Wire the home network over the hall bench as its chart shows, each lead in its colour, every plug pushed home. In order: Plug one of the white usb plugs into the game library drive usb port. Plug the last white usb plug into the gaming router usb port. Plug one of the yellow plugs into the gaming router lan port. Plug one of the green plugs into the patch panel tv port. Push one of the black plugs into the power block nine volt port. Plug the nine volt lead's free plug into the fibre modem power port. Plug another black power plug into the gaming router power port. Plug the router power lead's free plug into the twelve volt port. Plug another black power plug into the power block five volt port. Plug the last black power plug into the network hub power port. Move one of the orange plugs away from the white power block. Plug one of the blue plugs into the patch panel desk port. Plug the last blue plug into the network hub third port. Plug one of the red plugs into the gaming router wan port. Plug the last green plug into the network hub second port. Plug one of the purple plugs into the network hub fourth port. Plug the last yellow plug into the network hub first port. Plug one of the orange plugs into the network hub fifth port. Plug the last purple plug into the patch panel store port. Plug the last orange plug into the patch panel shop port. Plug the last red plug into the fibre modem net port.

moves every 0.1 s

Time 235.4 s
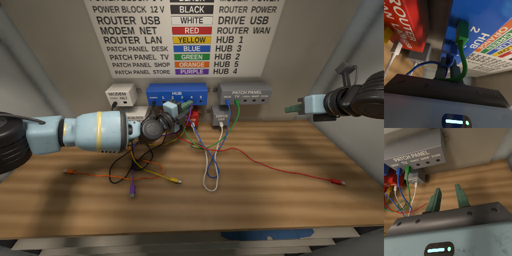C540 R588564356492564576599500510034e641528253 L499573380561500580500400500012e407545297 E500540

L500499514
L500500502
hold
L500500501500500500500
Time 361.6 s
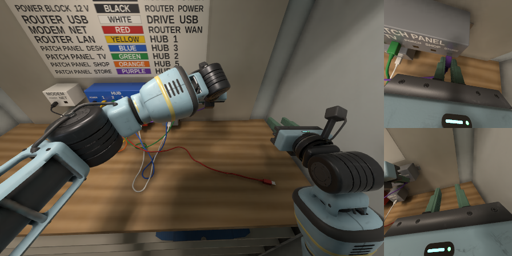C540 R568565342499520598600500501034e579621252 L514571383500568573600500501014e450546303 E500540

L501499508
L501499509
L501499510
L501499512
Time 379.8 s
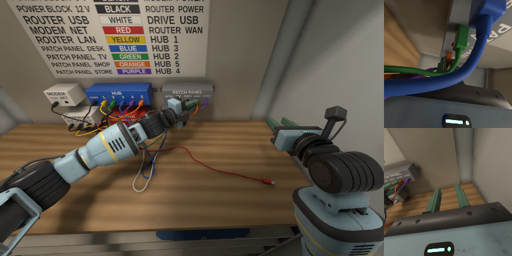C540 R568564342499520598600500501034e579621253 L505572382571501571500400501012e410576292 E500540

L501501500
hold
hold
hold
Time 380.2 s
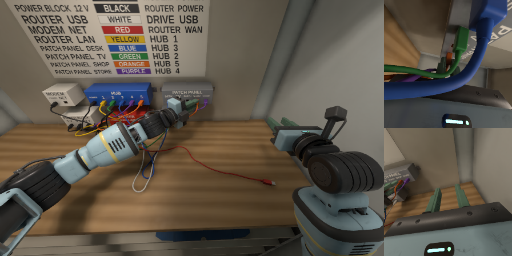C540 R568565342499520598600500501034e579621252 L505572382570500571500400500012e410577291 E500540

hold
L501501499500500500514
L500500499
hold
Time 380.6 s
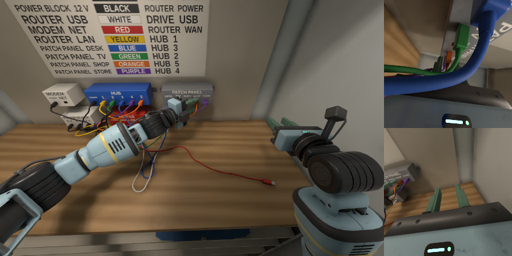C540 R568565342499520598600500501034e579621252 L506572381570500571500400500025e410578291 E500540

hold
hold
L494501497
L487500488500500501500
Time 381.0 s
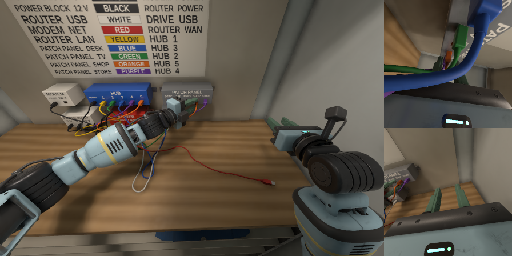C540 R568565342499520598600500501034e579621252 L505572380570500571500400500025e409578291 E500540

L480496478500500507500
L477491470501500516503
L481487468501502524500
L489489470500505528500e473431501
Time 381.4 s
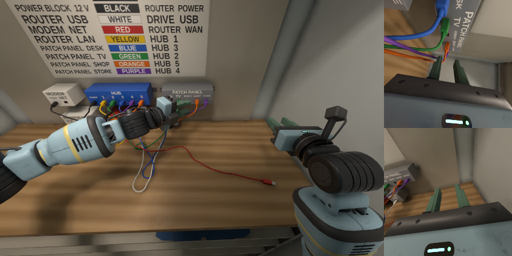C540 R568565342499520598600500501034e579621252 L495568368568518571525403500028e395564288 E500540

L497492475501509530500e488430503
L505497478501513530500e501427504
L507497481502514530500
L507497482503514529504
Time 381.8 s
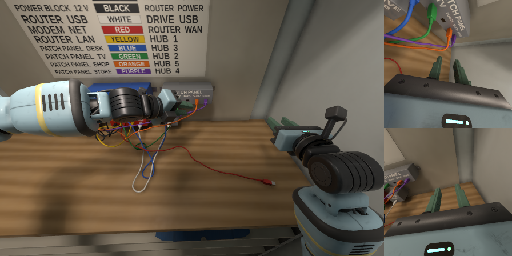C540 R568565342499520598600500501034e579621252 L496567359566546560563423490028e394534289 E500540

L507499483504514529500
L506498483504513529503
L506498483505513528500
L506498483507514528500
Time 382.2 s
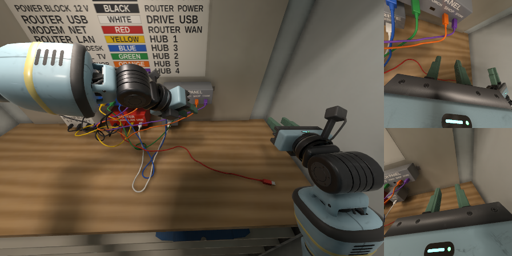C540 R568565342499520598600500501034e579621252 L498566352552568552585456471034e403514288 E500540

L510503483508517525500
L517509481508521519500e520489503
L524516480508526512500
L529521479506529507500
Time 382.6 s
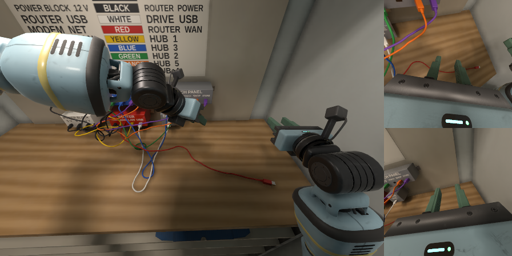C540 R568565342499520598600500501034e579621252 L506570344550575543578483439034e411509290 E500540

L531524478505530503500
L531524478505531501500
L530524479506531501500e510530514
L531524479506531501500e515532514
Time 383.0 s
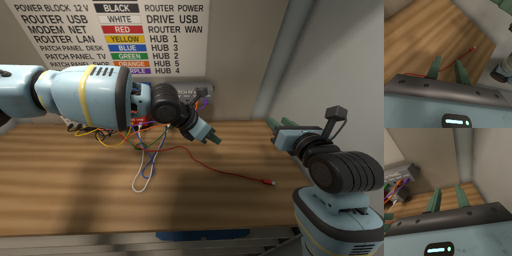C540 R568565342499520598600500501034e579621252 L520581334563575522543490410034e415521296 E500540

L531524478506531500500
L529526478506531499500
L533524479506529498500
L541525478505526498500e536537508
